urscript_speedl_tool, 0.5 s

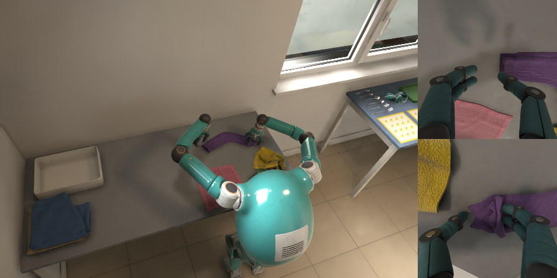R 406 1546 1312, -10 99 3, -96 -10 25, 61, tips 0 -44 145, 12 34 147, -12 33 147. L 43 1467 1223, -8 99 8, 78 1 62, 36, tips 0 27 145, 12 -26 146, -12 -26 147. Base. Camera 1567, 5 76 65, 100 -7 0

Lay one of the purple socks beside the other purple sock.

speedl(in_tool([-0.001, 0.015, 0.001, -0.03, 0.00, 0.00]), a=5) # right
rq_move(176) # right
set_thumb([0.000, -0.004, 0.000]) # right
set_index([0.000, -0.014, 0.000]) # right
set_middle([0.000, -0.016, 0.000]) # right
speedl(in_tool([0.000, 0.000, 0.000, 0.00, 0.00, 0.00]), a=5) # left
rq_move(182) # left
set_thumb([0.000, 0.000, 0.000]) # left
set_index([0.000, 0.000, 0.000]) # left
set_middle([0.000, 0.000, 0.000]) # left
set_base([0.000, 0.000, 0.000])
